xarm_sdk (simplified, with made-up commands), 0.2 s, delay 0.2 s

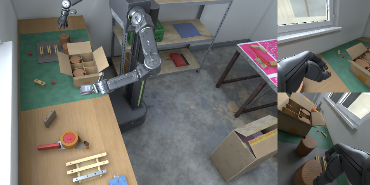R 385 -462 196, 0 1 -100, 74 67 1, 57, tips 10 -3 104, 17 35 53, 3 98 104, -9 32 50, -18 32 45. L 474 321 302, -19 -54 -82, -94 34 0, 7, tips 17 -29 105, 18 -49 105, 3 -49 105, -11 -50 102, -23 -57 92. Base. Camera 730 1179 1336, -39 -52 -76, -87 48 12
right.set_servo_cartesian([384.6, -462.5, 196.2, 179.6, -0.2, 132.4])
right.set_gripper_position(597)
right.move_thumb(9.7, -2.7, 103.9)
right.move_index(16.9, 35.2, 53.3)
right.move_middle(3.3, 97.8, 103.7)
right.move_ring(-8.6, 31.5, 49.5)
right.move_little(-17.7, 31.9, 45.3)
left.set_servo_cartesian([473.8, 321.1, 302.0, -179.7, -35.1, -110.0])
left.set_gripper_position(79)
left.move_thumb(17.2, -28.9, 104.9)
left.move_index(17.9, -49.1, 105.4)
left.move_middle(3.3, -48.8, 105.5)
left.move_ring(-10.9, -50.2, 101.9)
left.move_little(-23.3, -57.0, 91.7)
base.move(0.0, 0.0, 0.0)

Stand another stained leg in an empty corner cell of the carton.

right.set_servo_cartesian([381.3, -476.2, 180.8, 179.9, -0.2, 132.5])
right.set_gripper_position(598)
right.move_thumb(9.6, -2.7, 103.8)
right.move_index(16.9, 34.6, 53.8)
right.move_middle(2.6, 98.1, 104.4)
right.move_ring(-8.3, 31.0, 49.6)
right.move_little(-17.0, 31.3, 45.7)
left.set_servo_cartesian([474.0, 320.9, 302.1, -179.7, -35.1, -110.0])
left.set_gripper_position(85)
left.move_thumb(17.2, -28.8, 104.9)
left.move_middle(3.2, -49.1, 105.4)
left.move_ring(-10.9, -50.0, 101.8)
left.move_little(-23.3, -56.9, 91.7)
base.move(-0.2, 0.1, 0.0)
